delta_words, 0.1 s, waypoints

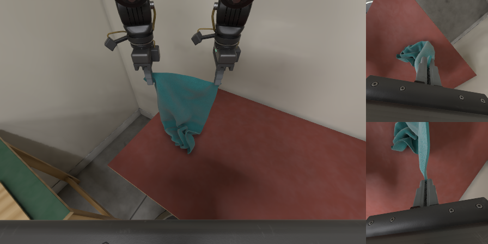R 123 307 426, 1 100 0, 2 0 100, 2. L -116 305 424, 0 100 0, -2 0 100, 3. Base. Head 0 52. Camera 578, 0 79 62, 100 0 0

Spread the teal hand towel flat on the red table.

R right 1 up 8 near 2 tipaway 0 open 1 L up 8 near 1 cw 1 close 3 B500500500 E501500
